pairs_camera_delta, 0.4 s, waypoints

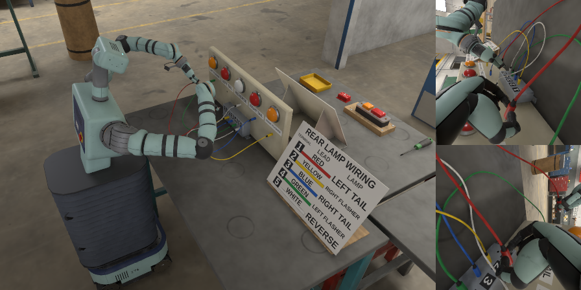R -5 -170 1705, 58 54 61, -46 -40 79, 3, tips 14 28 90, 15 48 92, 6 38 53. L -107 -324 1812, 51 45 73, -46 -57 68, 2, tips 13 -28 90, 16 -48 92, 6 -38 54. Base. Camera 1089, -1 -76 -65

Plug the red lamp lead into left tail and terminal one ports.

R: position x=+1 y=+19 z=+90 rotation rx=+0.4 ry=-0.4 rz=-0.3 grip=-3 thumb thumb_x=+1 thumb_y=+8 thumb_z=-3 index index_x=+2 index_y=-8 index_z=-4 middle middle_x=+0 middle_y=-1 middle_z=+0 | L: position x=+0 y=+0 z=+0 grip=-2 thumb thumb_x=+0 thumb_y=-5 thumb_z=-2 index index_x=+1 index_y=+4 index_z=-2 middle middle_x=+0 middle_y=+0 middle_z=+0 | base forward=+0 left=+0 turn_left=+0.0
